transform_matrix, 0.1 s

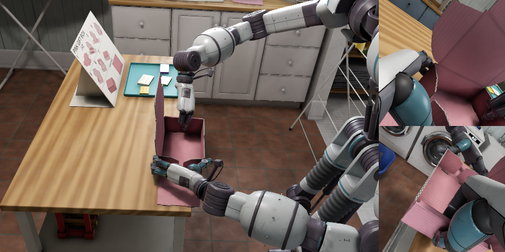R 602 -112 880, 7 -1 -100, 4 100 0, 0, tips 21 42 154, 25 66 154, 9 57 75. L 608 96 890, -7 -95 -31, -100 5 6, 119, tips 21 34 139, 30 -151 137, 6 -151 139. Base. Camera 647 1052 1772, -4 -79 -61, -100 1 6
right matrix: -0.996 0.042 0.073 0.602 0.041 0.999 -0.006 -0.112 -0.074 -0.003 -0.997 0.880; gripper: 0.000; thumb: 0.021 0.042 0.154; index: 0.025 0.066 0.154; middle: 0.009 0.057 0.075
left matrix: 0.040 -0.997 -0.065 0.608 -0.312 0.050 -0.949 0.096 0.949 0.058 -0.309 0.890; gripper: 0.119; thumb: 0.021 0.034 0.139; index: 0.030 -0.151 0.137; middle: 0.006 -0.151 0.139
base: 0.000 0.000 0.000

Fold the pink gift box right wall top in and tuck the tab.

right matrix: -0.997 0.041 0.064 0.602 0.040 0.999 -0.006 -0.113 -0.065 -0.003 -0.998 0.860; thumb: 0.023 0.057 0.150; index: 0.026 0.059 0.152; middle: 0.009 0.056 0.078
left matrix: 0.041 -0.997 -0.065 0.609 -0.312 0.049 -0.949 0.096 0.949 0.059 -0.309 0.890; thumb: 0.021 0.033 0.139; index: 0.030 -0.151 0.138
